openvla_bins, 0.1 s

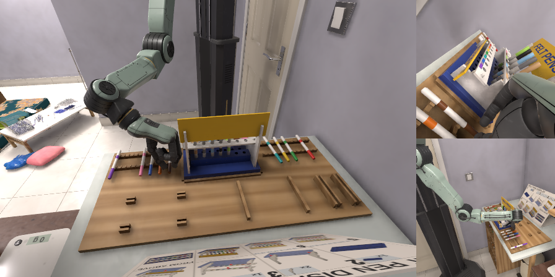R -122 78 606, 13 91 38, 99 -13 -3, 3, tips 19 40 148, 21 73 151, 8 52 90, -13 49 79. Base. Camera 489, -1 -79 -62

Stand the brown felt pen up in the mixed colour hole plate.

128 131 130 128 128 128 7 128 128 128 128 128 128 128 128 128 128 128 128 128 128 128
